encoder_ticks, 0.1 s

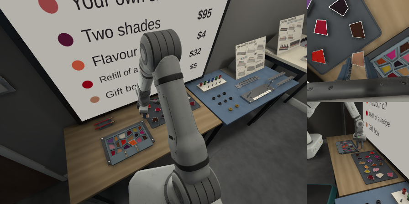R joints -12 39 115 0 26 -64, 529 102 61, 0 0 -100, -97 23 0, 29. Torso joints 484. Base. Camera 1 136 774, 66 -11 -74, -17 -99 0
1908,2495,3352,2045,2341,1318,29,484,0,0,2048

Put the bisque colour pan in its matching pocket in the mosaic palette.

1830,2466,3422,2044,2301,1318,0,484,0,0,2048
